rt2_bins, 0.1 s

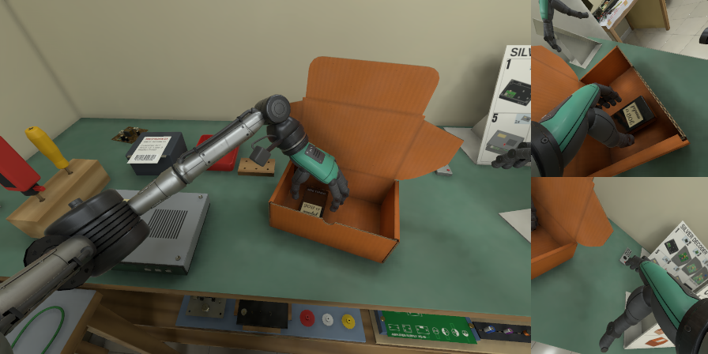R 438 -368 150, 0 0 -100, 100 0 0, 96, tips 15 -33 109, 21 127 110, 4 127 111, -12 127 108, -30 121 88. L 504 -54 40, 0 -4 -100, 27 96 -4, 72, tips 15 -2 125, 21 -89 126, 4 -90 126, -12 -91 122, -27 -90 109. Base. Head 7 34. Camera 162 10 437, 71 10 -70, 12 -99 -2

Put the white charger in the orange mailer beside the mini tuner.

0 128 128 128 128 128 128 0 128 128 128 128 128 128 128 128 128 128 128 128 128 128 128 127 131 147 128 128 131 65 128 128 128 128 128 128 128 128 128 128 128 128 128 128 128 128 128 128 128 128
